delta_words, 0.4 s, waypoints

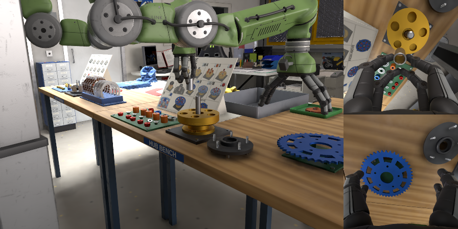R 333 181 757, 0 100 -1, -72 1 69, 126, tips 18 -85 140, 18 85 140, -18 85 140, -18 -85 140. L 46 133 1057, 0 100 0, -43 0 -90, 21, tips 18 17 146, 18 -21 146, -18 -5 145, -18 5 145. Base. Camera 1183, -1 25 97, 100 3 0

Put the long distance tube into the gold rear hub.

R right 0t500500500i500500500m500500500r500500500 L right 28 down 5 near 44 tipaway 0 close 15t500489495i500517493m500514493r500486493 B500500500
